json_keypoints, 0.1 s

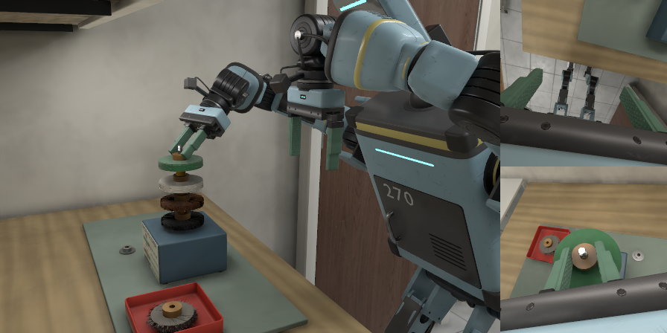R 589 -239 289, 71 28 -64, 37 -93 0, 32. L 432 49 325, 0 0 -100, 0 -100 0, 110. Base. Camera 876 700 507, -43 -87 -25, -90 44 1
{"right": {"points": [504.1, -272.6, 366.3, 579.6, -214.4, 288.9, 599.2, -263.1, 289.1]}, "left": {"points": [432.1, 48.8, 445.1, 432.1, -16.2, 325.1, 432.1, 113.8, 325.1]}, "base": [0.0, 0.0, 0.000]}

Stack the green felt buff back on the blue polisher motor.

{"right": {"points": [504.1, -272.7, 361.9, 581.4, -218.8, 284.5, 597.5, -259.0, 284.7]}, "left": {"points": [432.0, 48.7, 445.4, 432.1, -16.2, 325.4, 432.0, 113.8, 325.4]}}
